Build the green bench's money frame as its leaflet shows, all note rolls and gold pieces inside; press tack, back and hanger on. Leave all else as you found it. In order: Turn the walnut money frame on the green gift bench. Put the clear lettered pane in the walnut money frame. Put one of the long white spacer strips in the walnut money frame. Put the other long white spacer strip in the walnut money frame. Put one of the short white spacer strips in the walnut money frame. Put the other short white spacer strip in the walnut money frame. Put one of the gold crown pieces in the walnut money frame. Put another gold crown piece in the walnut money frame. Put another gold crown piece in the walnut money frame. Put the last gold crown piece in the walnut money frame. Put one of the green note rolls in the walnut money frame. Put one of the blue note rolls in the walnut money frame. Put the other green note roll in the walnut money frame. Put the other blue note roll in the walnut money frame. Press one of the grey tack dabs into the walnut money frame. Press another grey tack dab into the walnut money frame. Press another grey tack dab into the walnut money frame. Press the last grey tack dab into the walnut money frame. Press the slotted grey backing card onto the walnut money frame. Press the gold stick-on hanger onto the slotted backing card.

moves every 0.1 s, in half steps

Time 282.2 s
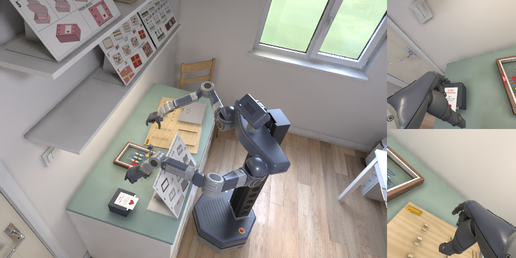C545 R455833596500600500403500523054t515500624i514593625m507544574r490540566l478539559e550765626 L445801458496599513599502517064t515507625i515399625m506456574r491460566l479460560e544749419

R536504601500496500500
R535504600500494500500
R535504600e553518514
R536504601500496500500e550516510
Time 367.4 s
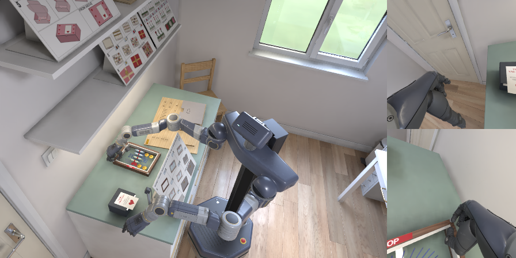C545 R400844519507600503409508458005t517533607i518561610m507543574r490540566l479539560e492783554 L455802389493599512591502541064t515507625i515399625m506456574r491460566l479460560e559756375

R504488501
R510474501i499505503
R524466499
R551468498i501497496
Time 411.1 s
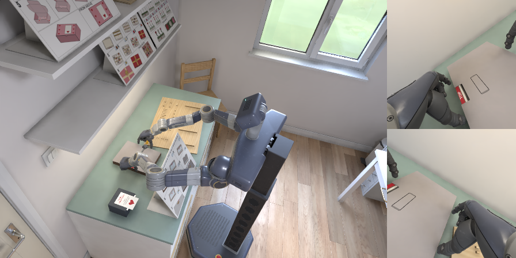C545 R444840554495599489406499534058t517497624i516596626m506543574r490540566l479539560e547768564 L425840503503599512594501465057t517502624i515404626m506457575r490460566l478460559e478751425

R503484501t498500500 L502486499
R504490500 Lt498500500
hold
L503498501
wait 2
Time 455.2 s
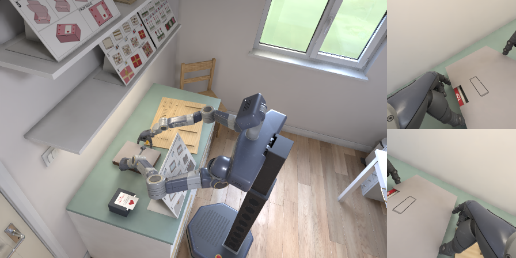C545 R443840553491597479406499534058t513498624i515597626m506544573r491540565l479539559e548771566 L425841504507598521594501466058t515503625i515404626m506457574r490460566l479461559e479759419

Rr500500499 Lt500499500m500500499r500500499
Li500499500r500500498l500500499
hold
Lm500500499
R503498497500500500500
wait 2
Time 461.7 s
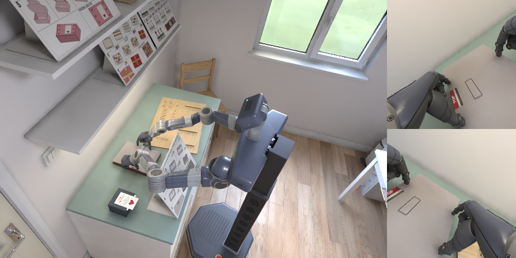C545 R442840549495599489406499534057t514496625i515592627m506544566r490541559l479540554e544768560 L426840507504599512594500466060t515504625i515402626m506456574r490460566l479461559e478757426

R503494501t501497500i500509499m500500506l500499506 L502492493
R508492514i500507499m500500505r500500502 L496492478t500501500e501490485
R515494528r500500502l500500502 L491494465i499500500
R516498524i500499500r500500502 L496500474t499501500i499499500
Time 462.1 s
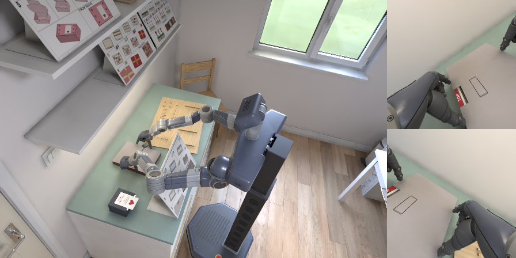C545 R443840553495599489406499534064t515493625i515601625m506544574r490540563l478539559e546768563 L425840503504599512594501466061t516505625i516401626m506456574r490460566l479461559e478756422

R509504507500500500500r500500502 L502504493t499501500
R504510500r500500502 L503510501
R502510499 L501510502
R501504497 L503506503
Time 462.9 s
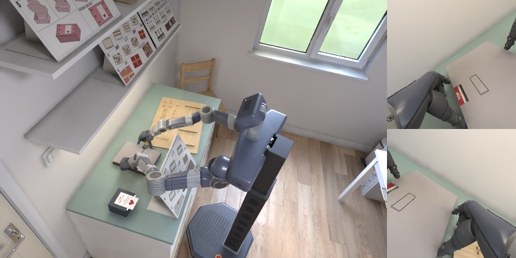C545 R443841553495599489406499534062t514493625i515596627m506544575r490540566l479539559e546769563 L425841503503599512594501466063t515506625i515400626m506456574r490460566l479461559e478757423

R501500491t501516503i501489502m500500497r500500497l501500497
R500498494t501519503i501485502m500500497 L502498506
R498498494t502516502i501486502m500500497r500500497l501501497 L500498504t501493502i500506502m500500498r500500498l500500499
R496500495i501490501m500500497r500500497l501501497 L498500505t502485503i501513503m500500497r500500497l500500497
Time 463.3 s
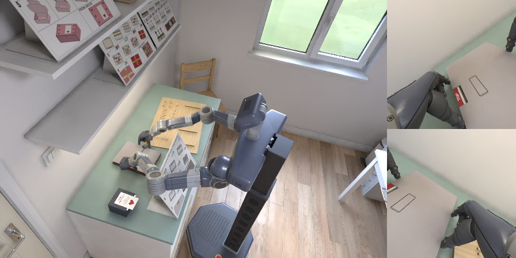C545 R442841553495599489406499535040t513510627i514585628m506544571r490540563l479539556e545769562 L425841504503599512594501466062t513506625i514402626m506456574r490460566l479461559e478757423

R496500495i501495500m500500497r500500497 L498500505t502482503i501516503m500500497l501500497
Rt502502500m500500497r500500497l500500498 Li501512502m500500497r500500497
R502500495i501499500m500500497r500500497l500500498 L503498503t502490501i501510501m500500497r500500497l501499498
R507498502t502499499i501501500m500500497l500500498 L503498497m500500497l501500498
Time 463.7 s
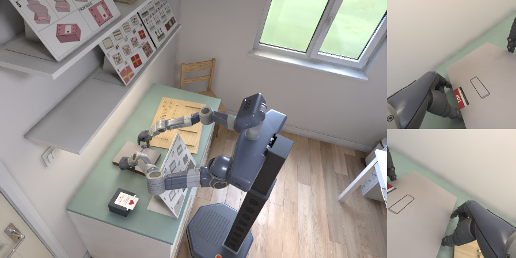C545 R441841553495599489406499535035t513513627i514581628m506544567r491540559l479540553e544769560 L424841504503599512594501466039t513490627i514415628m506456570r490460562l479460556e478758424

R508498505t502496499i501504500m500500497r499501498l500501498 L501498491i501504500m500500497r500500497l500500498
R507494506t502493499i501506499m500500497e498494501 L500494494t502499500m500500497l500500498
R506488504t501491499i500507499m500501498 L501488497t501503499i500497500m500500497r500500497l500500498
R503484503t500484498i500515497m500500510r500500509l501498508 L502484499t501520497i500481497m500500506r500500504l500501504
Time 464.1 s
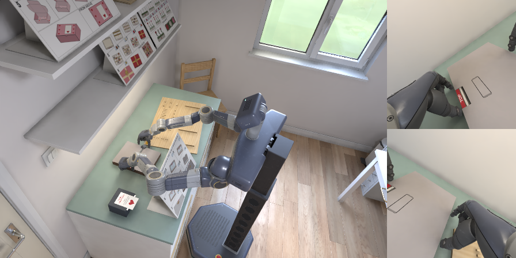C545 R442840554495599489406499534044t515507626i515587628m506544564r490541557l479541552e545768562 L423840503503599512594501466035t515487627i515418629m506456566r491460559l479460553e478757423

R504486500 L504486499t500519497m500501507
Li500487497m500500506
R504496500r500500502 L502496499m500499503r500500502l500500503
Rl499500500 Lr500500502
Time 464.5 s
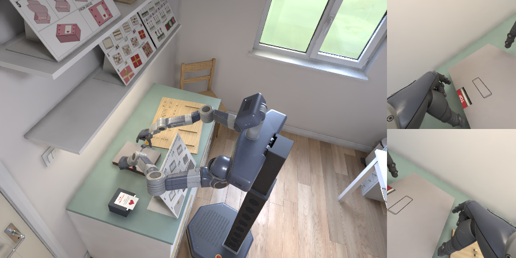C545 R442839554495599489406499534063t515494625i515600625m506544574r490540566l479539560e545767562 L423839503503599512594501466062t515505625i515401625m506457573r491460564l479461558e478756422

Lm500500501
hold
hold
R504498499
Lr500500501
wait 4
R506498500
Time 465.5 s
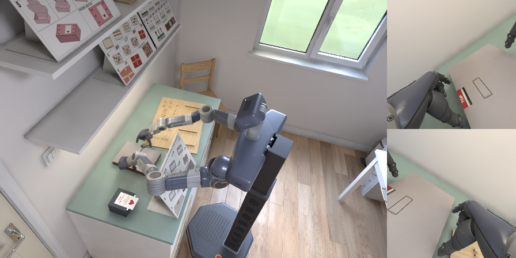C545 R442839554495599489406499534063t515494625i515600625m506544574r490540566l478539559e545767562 L423839503503599512594501466062t515506625i515401625m506457574r491460566l479461560e478756422

hold
hold
hold
R505482502 L504484500e498490505
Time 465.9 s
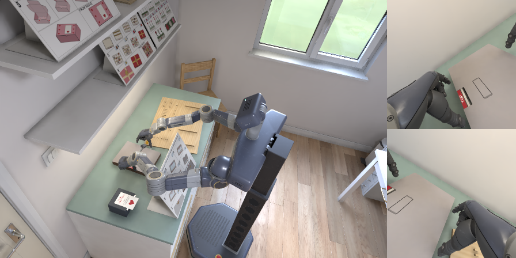C545 R442838554495599489406499534063t515494625i515600625m506544574r490540566l478539559e545767563 L423838503503599512594501466062t515506625i515401625m506457574r491460566l479461560e478756422

R511466507 L504468500e499476503
R530466523500506500500 L503452501
R552474540502510499500 L503440501
R571482557502512499500 L504426500
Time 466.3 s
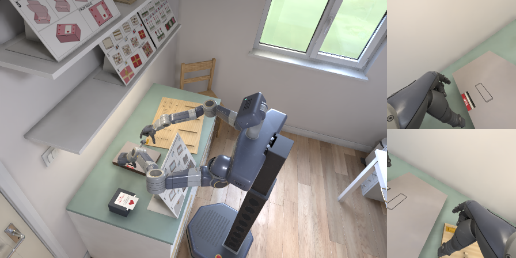C545 R449832560494599490408499539063t515494625i515600625m506544574r490540566l478539559e550762571 L423827503503599512594501466062t515506625i515401625m506457574r491460566l479461560e478750421

R580476564503514501500e563472570 L504408500e505454492
R585478566504514500500e565468565 L504402500e507444495
R584478569504514499500e566474554 L504402500
R582478569504514499500e569474547 L502406499e503476501
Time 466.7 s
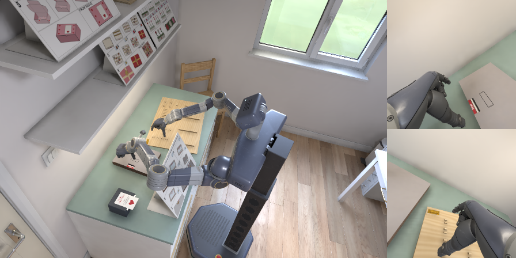C545 R467827575493600494413497549063t515494625i515600625m506544574r490540566l478539559e565755585 L423806503503599512594501466062t515506625i515401625m506457574r491460566l479461560e480738418

R583480567504514499500e569476542 L502416499e507468497
R582480565502514499500e571478535 L502436499e504476500
R583482567502514499500e572478531 L502458499e499502498
R582484569504514499500e571480524 L502480499e497512499
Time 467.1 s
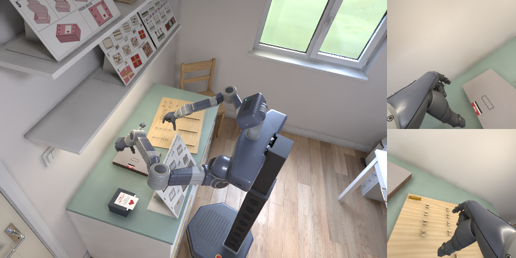C545 R485823590493600497419496558063t515494625i515600625m506544574r490540566l478539559e582749594 L423794503503599512594501466062t515506625i515401625m506457574r491460566l479461560e481735416

R581486568504516499500e569482519 Le497508503
R581486568504516499500e572484515
R581486568504514499500e568484510
R583488567503514497500e569482506
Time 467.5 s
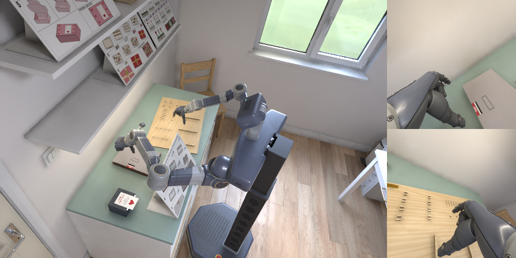C545 R503821606493600501426495567063t515494625i515600625m506544574r490540566l478539559e599745598 L423794503503599512594501466062t515506625i515401625m506457574r491460566l479461560e481735416

R583490567503514497500e567484502
R581492568504514499500e564488499
R581492568504516499500e561488496
R580492564504516499500e557488493
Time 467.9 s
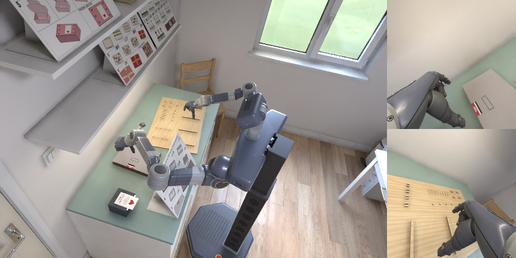C545 R521819621495600504434494575063t515494625i515600625m506544574r490540566l478539559e614742597 L423794503503599512594501466062t515506625i515401625m506457574r491460566l479461560e481735416

R574490560502514499500e550488492
R556492547502510499500
R540496532502506499500
R520498514
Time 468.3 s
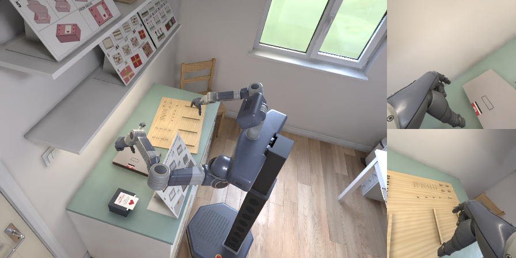C545 R532818631495600505439493579063t515494625i515600625m506544574r490540566l478539559e624740596 L423794503503599512594501466062t515506625i515401625m506457574r491460566l479461560e481735416

R505498502
hold
hold
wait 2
L501498497
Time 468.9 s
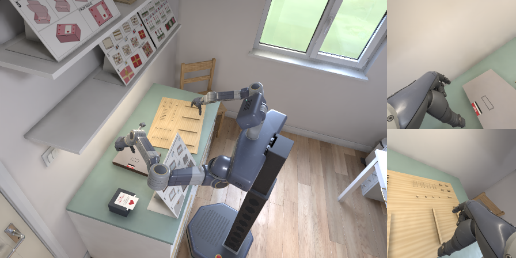C545 R532818631496600505439493579063t515494625i515600625m506544574r490540566l478539559e624740596 L423794503503599512594501466062t515506625i515401625m506457574r491460566l479461560e481735416

R499498496 L500498496
hold
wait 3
Rt500499500i500502500
Rt500497499i500504499
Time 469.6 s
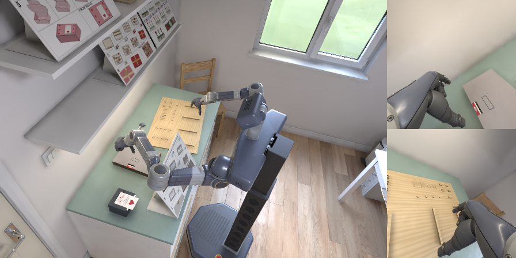C545 R532818630496600505439493579064t515493625i515601625m506544574r490540566l478539559e624740596 L423794503503599512594501466062t515506625i515401625m506457574r491460566l479461560e481735416

Rt500495499i500505499
Rt500495499
hold
hold
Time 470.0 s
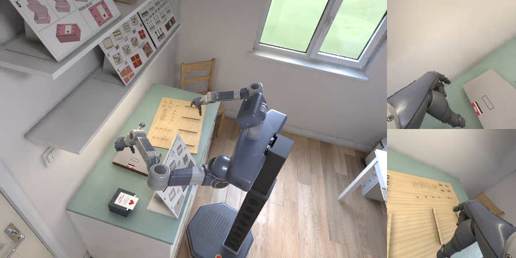C545 R532818630496600505439493579071t515489623i515605624m506544574r490540566l478539559e624740596 L423794503503599512594501466062t515506625i515401625m506457574r491460566l479461560e481735416

hold
hold
hold
Le494522502
Le493536498
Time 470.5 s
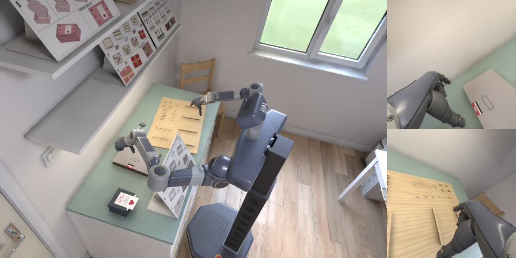C545 R532818630496600505439493579072t515488623i515605624m506544574r490540566l478539559e624740596 L423794503503599512594501466062t515506625i515401625m506457574r491460566l479461560e481737416

L501500497e494534500
Le496522501
hold
hold
hold
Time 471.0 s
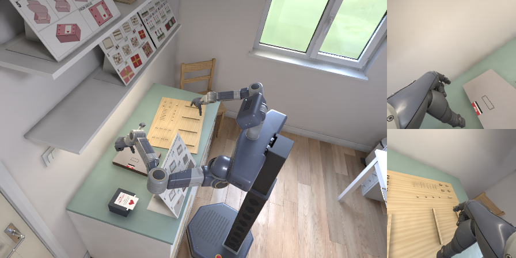C545 R532818630496600505439493579072t515488623i515605624m506544574r490540566l478539559e624740596 L423794503503599512594501466062t515506625i515401625m506457574r491460566l479461560e480742415

B500499504
B499496513
B499492525
B499489536
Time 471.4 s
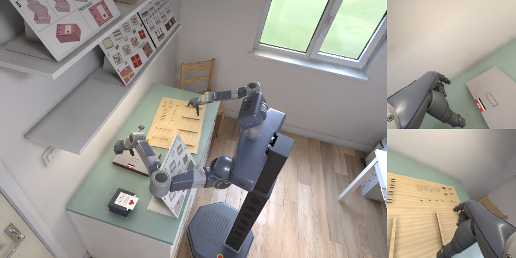C545 R525818628495600505435493576072t515488623i515605624m506544574r490540566l478539559e620740598 L423794495502599512596501471062t515506625i515401625m506457574r491460566l479461560e484742412

B499486546
B498484555
B498482563
B498480568
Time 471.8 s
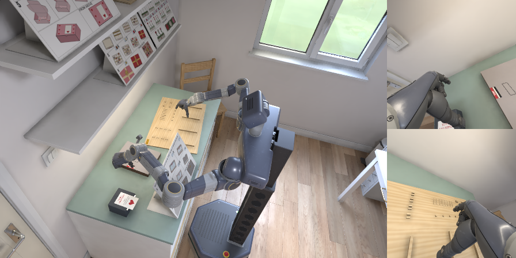C545 R502818619494600504423493563072t515488623i515605624m506544574r490540566l478539559e603740606 L425794470500599512599501488062t515506625i515401625m506457574r491460566l479461560e498742400

B498478573
B498477576
B499477577
B499478576
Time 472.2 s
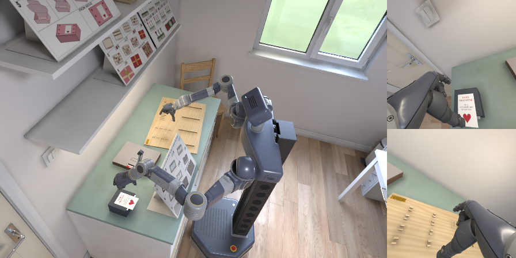C545 R475818602494600503410493543072t515488623i515605624m506544574r490540566l478539559e576740612 L435794439497599512599501511062t515506625i515401625m506457574r491460566l479461560e522742387

B498478575
B498479571
B498481565
B498483558
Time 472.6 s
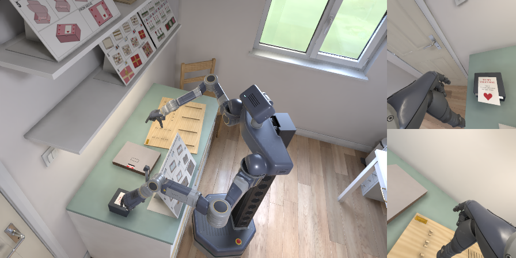C545 R455818581493600501403493524072t515488623i515605624m506544574r490540566l478539559e551740611 L450794413495599511595501532062t515506625i515401625m506457574r491460566l479461560e546742381

B499485550
B499488541
B499491530
B499495519
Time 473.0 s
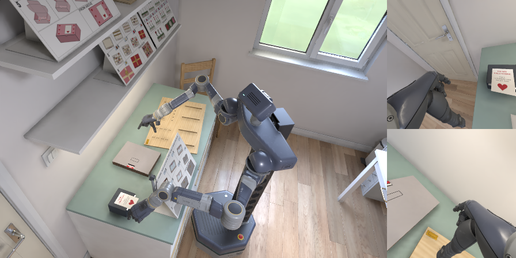C545 R446818568493600501401493512072t515488623i515605624m506544574r490540566l478539559e536740609 L460794401494599511591501542062t515506625i515401625m506457574r491460566l479461560e561742379

B500498508
hold
hold
hold
hold
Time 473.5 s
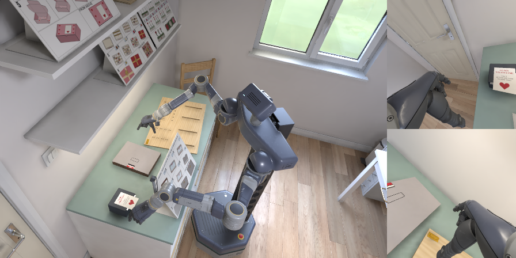C545 R445818567493600501401493512072t515488623i515605624m506544574r490540566l478539559e535740608 L460794400494599511590501543062t515506625i515401625m506457574r491460566l479461560e563742379

hold
R503506499e496508498 L503506499e497508501
R503520499e496524498 L503520499e497524501
R503534499e496538498 L503536499e497538501
R502540501e496542498 L502542501e497542501
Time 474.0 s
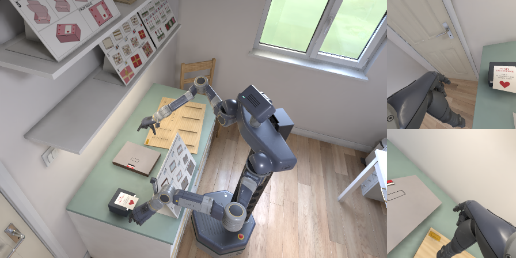C545 R445822566493600501401493512072t515488623i515605624m506544574r490540566l478539559e534745608 L461799400494599511590501543062t515506625i515401625m506457574r491460566l479461560e563746379

R502536501e496538498 L502536501e497538501
R503522499e497526497 L502522501e497528503
R503506499
hold
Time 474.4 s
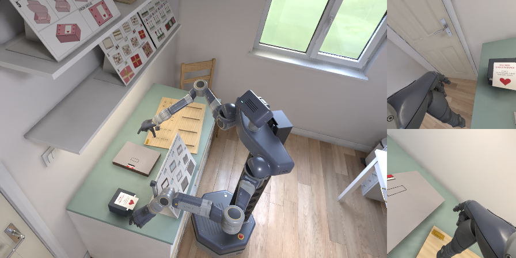C545 R445828566493600500401493512072t515488623i515605624m506544574r490540566l478539559e535750608 L460804400494599511590501543062t515506625i515401625m506457574r491460566l479461560e563752379

hold
hold
L503500499
hold
R503500499t500502501i500498501
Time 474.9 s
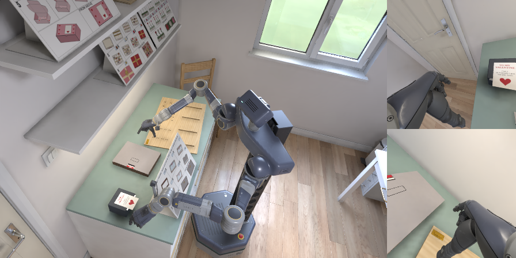C545 R445828567493600501401493512072t515488623i515605624m506544574r490540566l478539559e534750608 L460804400494599511590501543062t515506625i515401625m506457574r491460566l479461560e563752379

R502502501
R504506502t500505501i500496501
R504506502
R504506502t500505501i500496501
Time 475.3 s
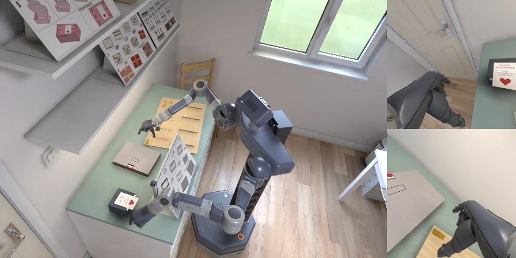C545 R445829567493600501401493511065t515493624i515601625m506544574r490540566l478539559e535751608 L460804400494599511590501543062t515506625i515401625m506457574r491460566l479461560e563752379

R502506501t500505501i500495501
R502506501t500503500i500496500
R502506501t500506501i500494501
R504506502t500516502i500485502m500500497r500500497l501501498
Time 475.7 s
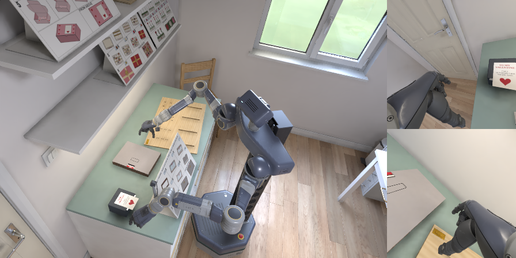C545 R445831567493600500401493512056t515499625i515594626m506544574r490540566l478539559e534752608 L460804400494599511590501543062t515506625i515401625m506457574r491460566l479461560e563752379

R504506502t500503500i500497500m500499500r500501500l501500500
R502506501t500505500i500495500m500500499r500500499l501500500
R502506501t500492498i500508498m500500502r500500502l500500501
R502506501t500499499i500501498l500500501
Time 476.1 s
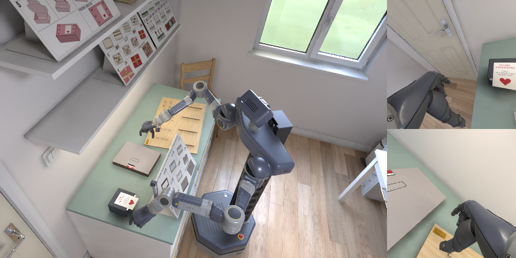C545 R445832567493600501401493512050t515502625i515591626m506544574r490540566l479539559e534753608 L460804400494599511590501543062t515506625i515401625m506457574r491460566l479461560e563752379

R504506502t500500499i500500497r500500501
R504506502500502500500t500503498i500495495
R502504501t500504495i500495493
R502504501t500505492i500495492
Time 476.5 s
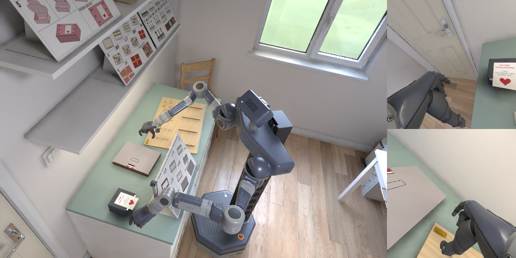C545 R445834568493600501401493512043t515506621i516585619m506544574r490540566l479539560e534755609 L460804400494599511590501543062t515506625i515401625m506457574r491460566l479461560e563752379

R502506501i500496493
R502506501t500505492i500496493
R502506501t500506493i500497497
R504506502t500510498i500492499m500500498r500500498l500501498
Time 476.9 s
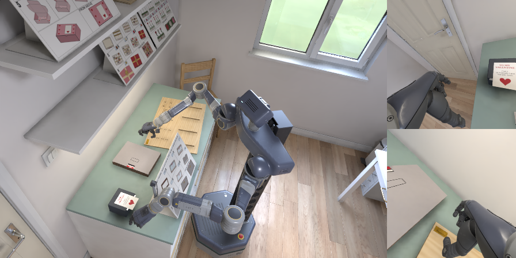C545 R446836568493600501401493512034t515513612i516580612m506544574r490540566l479539560e534756609 L460804400494599511590501543062t515506625i515401625m506457574r491460566l479461560e563752379

R504506502t500501497i500498496m500500499r499500500l500501500
R502506501t501502495i501498495m500500501r500500501
R502506501i501500496m500500501r500500501l500500501
R503504499t501502496i501497499
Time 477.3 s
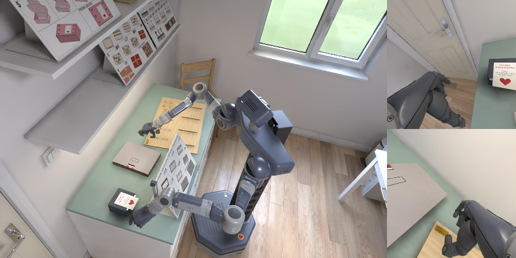C545 R446837568493600501401493512029t516517607i516576607m506544574r490540566l478540560e534757609 L460804400494599511590501543062t515506625i515401625m506457574r491460566l479461560e563752379

R504504502t500503499i500495500
R504506502t500505499i500495500
R502506501i500495500
R502506501t501504500i501495500e492500494
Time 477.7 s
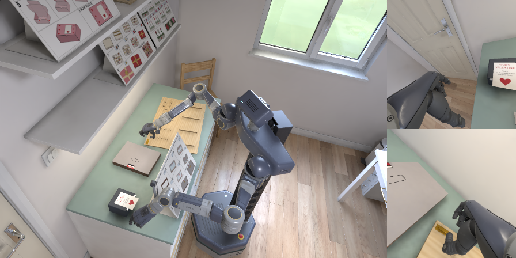C545 R446839569493600500401493512021t516521606i517570608m506544574r490540566l478540560e534758609 L460804400494599511590501543062t515506625i515401625m506457574r491460566l479461560e563752379

R502506501
R502506501t501508500i500495500
R502504501t500502499i500495499m500500499r500500499l501500499
R504504502t500507497i501490496m500500497r500500497l501500498
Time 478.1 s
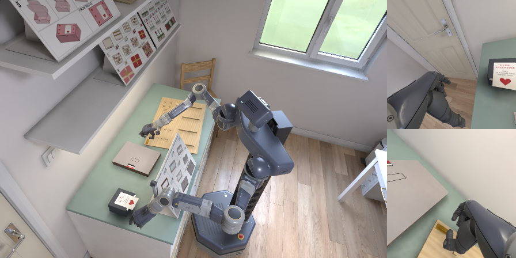C545 R446840569493600501401493512013t517527606i518564607m506544574r490540566l479540559e534759609 L460804400494599511590501543062t515506625i515401625m506457574r491460566l479461560e563752379

Rt500501500i500499500m500500501r500500499l500499500
R503500499t501502501m500500501r500500501
Rt500499501i499501501l500500501
Rt501506498i501493498m500500498r500501499l500501499
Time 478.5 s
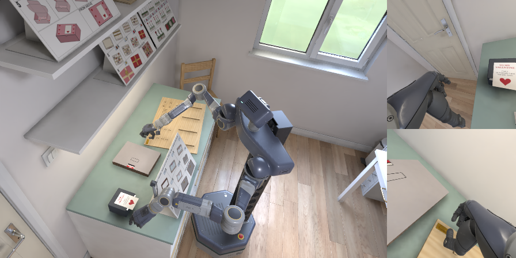C545 R446841569493600501401493512010t517529606i518563607m506544574r490540566l479539559e534759609 L460804400494599511590501543062t515506625i515401625m506457574r491460566l479461560e563752379

Rt500501500i500501500m500500501r500500501l501500500
Ri499503501m500500501
Ri499505502r500500501l500500501
Rt500499501
hold
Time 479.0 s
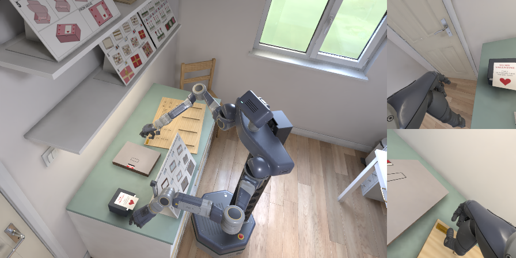C545 R446841569493600501401493512009t517530606i518564608m506543574r490540566l478539560e534759609 L460804400494599511590501543062t515506625i515401625m506457574r491460566l479461560e563752379

hold
R501510503
R500524504
R499532506
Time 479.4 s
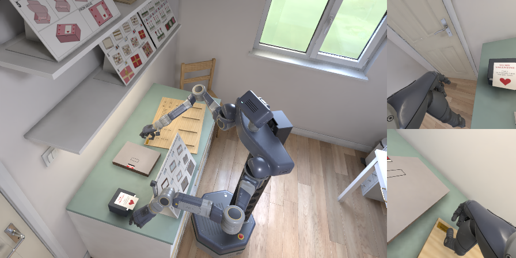C545 R446844570493600501401493512009t518530607i518564608m506543574r490540566l478539560e534761609 L460804400494599511590501543062t515506625i515401625m506457574r491460566l479461560e563752379

R499532506
R501526503
R502520501
R503510499
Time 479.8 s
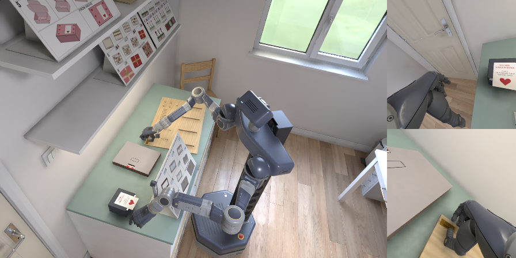C545 R445850570493600501401493512009t518530607i518564608m506543574r490540566l478539560e533766608 L460804400494599511590501543062t515506625i515401625m506457574r491460566l479461560e563752379

hold
hold
Rt500504500i501496500
Rt500505500i501495500
Ri501495500
